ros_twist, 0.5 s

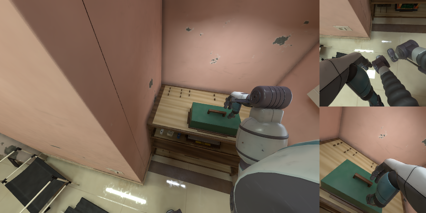R 409 -541 979, 0 -2 -100, 82 -58 1, 50, tips 21 23 153, 33 94 154, 9 93 154. L 74 144 673, -78 -5 -63, -63 -3 78, 119, tips 21 14 152, 30 -130 154, 6 -130 154. Base. Camera 169 -28 1477, 62 -24 -75, -36 -93 0

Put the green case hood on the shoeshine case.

finished: true
